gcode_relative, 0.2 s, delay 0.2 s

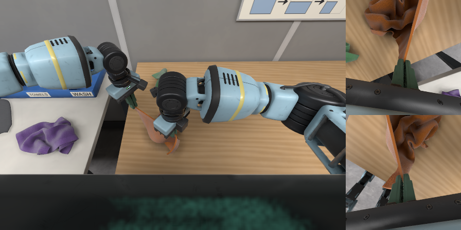R 381 0 965, 10 -1 -99, 77 -63 8, 3. L 509 154 961, 3 -10 -99, -77 64 -9, 2. Base. Head 0 52. Camera 89 0 1433, 62 0 -79, 0 -100 0

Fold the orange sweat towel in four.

T1 G91 G1 X0.0 Y0.0 Z0.0 A0.0 B0.0 C0.0 S5.8
T2 G91 G1 X-0.4 Y0.0 Z0.0 A-0.2 B0.2 C-0.2 S1.8
